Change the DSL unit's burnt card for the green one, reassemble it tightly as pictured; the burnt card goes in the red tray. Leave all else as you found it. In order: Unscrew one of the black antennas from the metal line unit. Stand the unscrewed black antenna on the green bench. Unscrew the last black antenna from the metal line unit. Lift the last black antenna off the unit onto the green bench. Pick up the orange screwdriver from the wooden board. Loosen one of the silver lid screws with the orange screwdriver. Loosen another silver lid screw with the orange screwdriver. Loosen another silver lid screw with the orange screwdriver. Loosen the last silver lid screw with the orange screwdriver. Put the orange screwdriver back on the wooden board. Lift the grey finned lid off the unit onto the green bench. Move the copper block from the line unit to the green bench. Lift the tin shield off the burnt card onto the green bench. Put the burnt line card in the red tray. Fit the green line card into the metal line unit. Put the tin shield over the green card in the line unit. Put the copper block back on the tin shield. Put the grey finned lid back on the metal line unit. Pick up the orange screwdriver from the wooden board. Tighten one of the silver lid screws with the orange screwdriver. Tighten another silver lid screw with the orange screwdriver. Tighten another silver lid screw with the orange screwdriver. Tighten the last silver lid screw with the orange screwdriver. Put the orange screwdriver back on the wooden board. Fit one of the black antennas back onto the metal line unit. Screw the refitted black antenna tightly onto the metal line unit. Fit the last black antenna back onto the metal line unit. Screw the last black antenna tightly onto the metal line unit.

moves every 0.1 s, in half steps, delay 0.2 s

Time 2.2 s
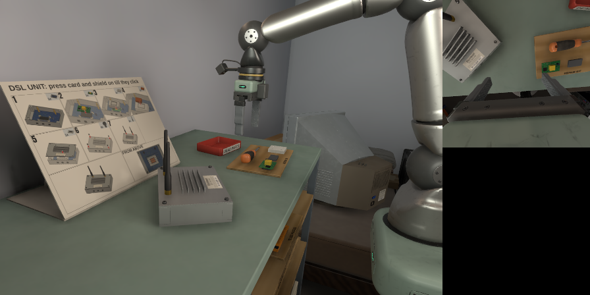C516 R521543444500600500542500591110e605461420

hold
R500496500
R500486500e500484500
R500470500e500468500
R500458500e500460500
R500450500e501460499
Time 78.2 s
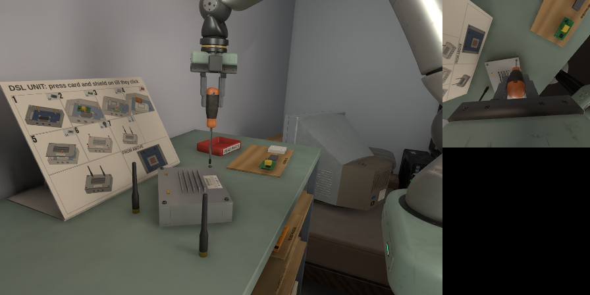C516 R497527439500600500600500503031e577440407

R500500500500618500500
R499500501500618500500
R499498501500608500500
R499498501500568500500
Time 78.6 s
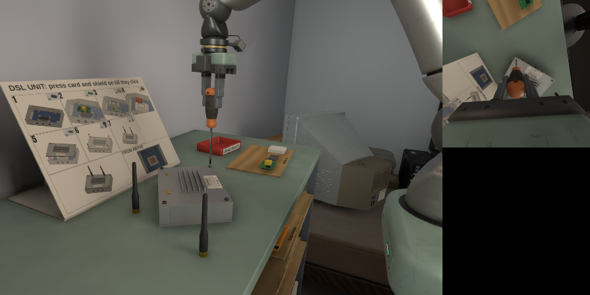C516 R497527439500600499565500424031e575440403

R500500500
hold
hold
R500508500
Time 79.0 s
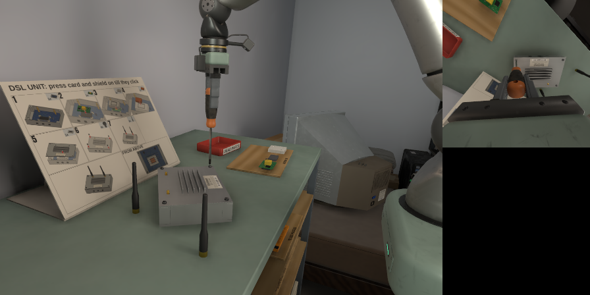C516 R496527439500600500529500404031e573440401

R500516500500494500500
R500514500501452499500e505504514
R501506499500408500500
R501506501499390501500
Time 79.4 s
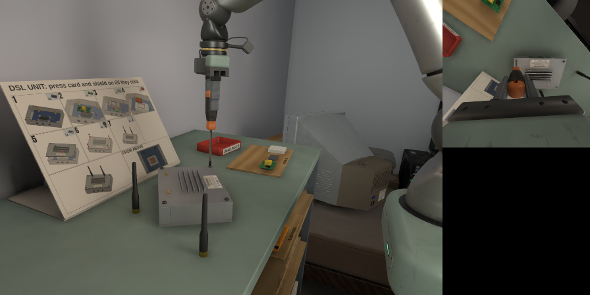C516 R496529439500600500535500406031e573440401

R500506500500386500500
R500506500501384499500
R501506501500384500500
R501506501500384500500
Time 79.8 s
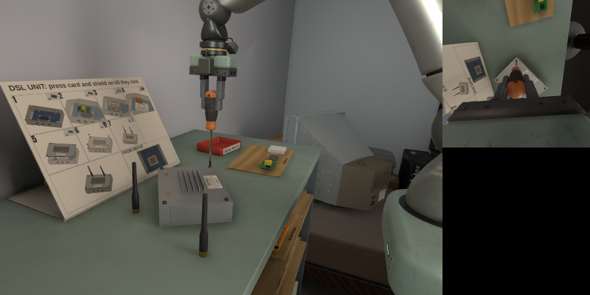C516 R496529439500600500593500463031e575440405

R501506501500384500500e512504527
R501506501500384500500
R501506501500384500500
R501506501500386500500
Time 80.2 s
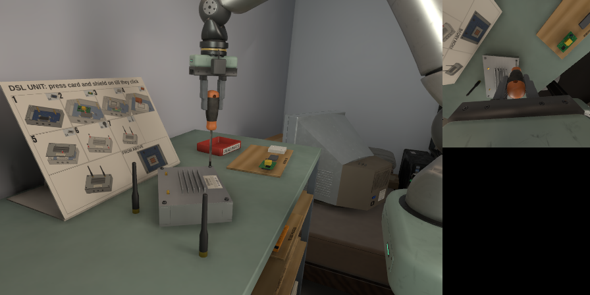C516 R497529439500600500588500547031e577441409

R501506501500386500500
R500506503500384500500e512510530
R500506503500384500500
R500506503500384500500
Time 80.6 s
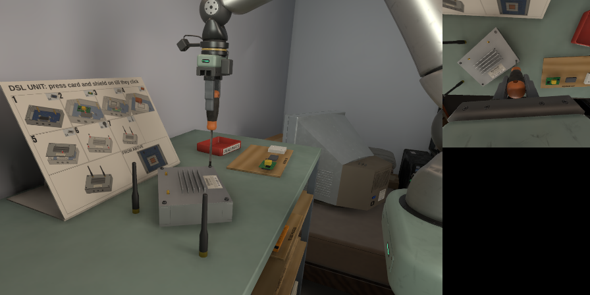C516 R497529439500600500521500598031e579442414

R501506501501384501500
R500506500501384501500e514514533
R500506503500384500500
R500506503500384500500
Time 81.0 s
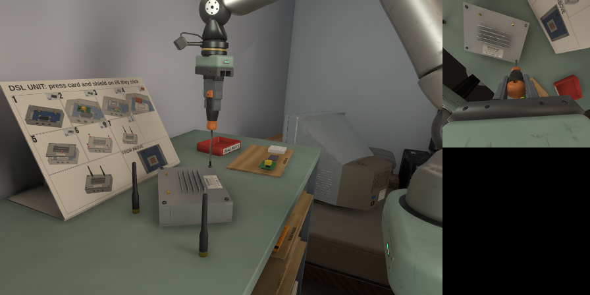C516 R497529439500600500438500579031e581444420

R499506501499384501500
R499504501500386500500
R499500501500398500500e511522536
R501492501499466501500
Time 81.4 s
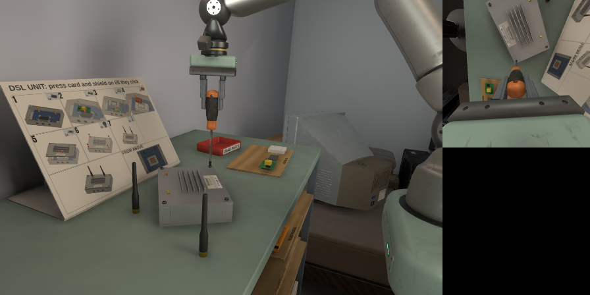C516 R497529439500600500401500514031e583448427

R501484501499544501500
R500486500501590501500
R500496500501608499500
R501500499500616500500
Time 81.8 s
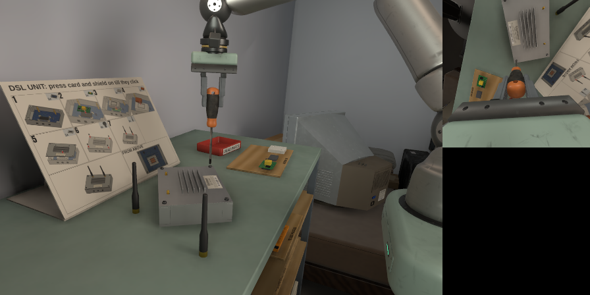C516 R497527439500600500400500498031e585449430

R499500499500618500500e491486470
R501498499500616500500
R500500500500616500500
R501500499500618500500
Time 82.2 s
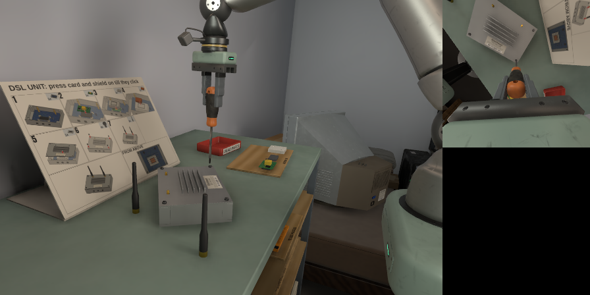C516 R497527439500600500427500568031e582445422

R500500500500618500500
R500500500500616500500
R499500499500616500500e491494481
R499500499500618500500
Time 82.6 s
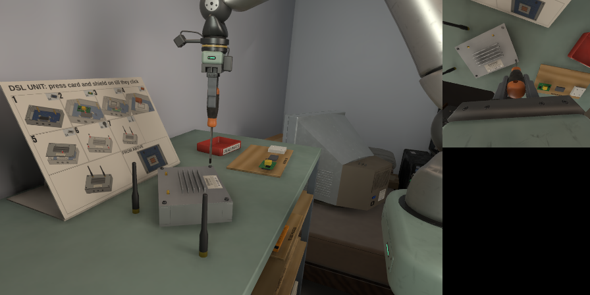C516 R497527439500600500519500598031e580442415

R500500500500618500500
R499500499500618500500
R500500500500618500500
R500500500500616500500
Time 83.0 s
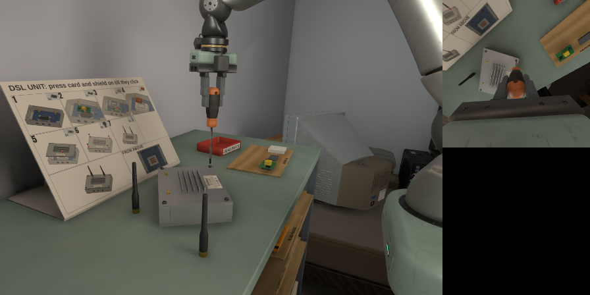C516 R497527439500600500589500547031e578441410

R500500500500616500500e495498486
R500500500500618500500
R499500501500618500500
R499500499501618501500
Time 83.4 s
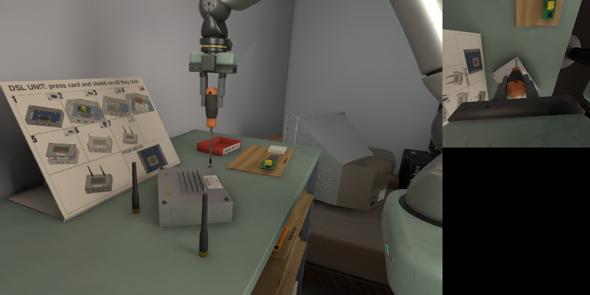C516 R497527439500600500592500460031e576440406

R500500500501608501500
R500498500500568500500
hold
hold
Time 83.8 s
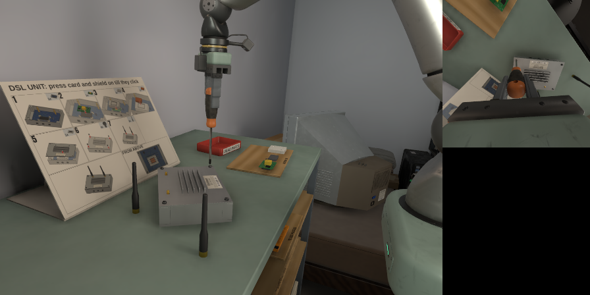C516 R497527439499600500533500406031e574439401

R501500501500500500500
hold
R500508500
R500516500500492500500
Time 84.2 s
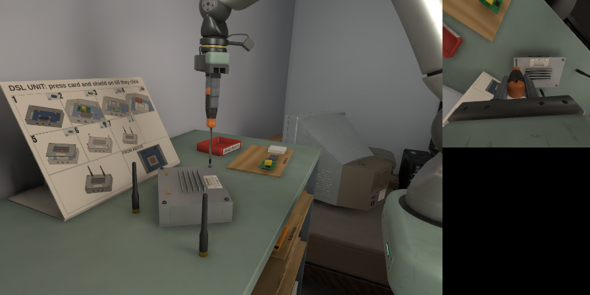C516 R497527439500600500529500404031e574440401

R500514500500452500500
R500506500500408500500e508502520
R500506500500390500500
R500506500500386500500
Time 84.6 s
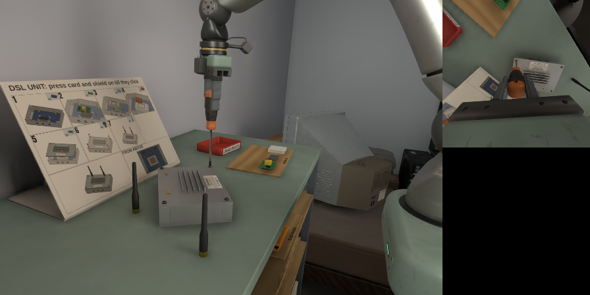C516 R496529439500600500543500410031e573440402

R501506499500384500500
R500506500500384500500
R501506501500384500500e512504525
R501506501500384500500
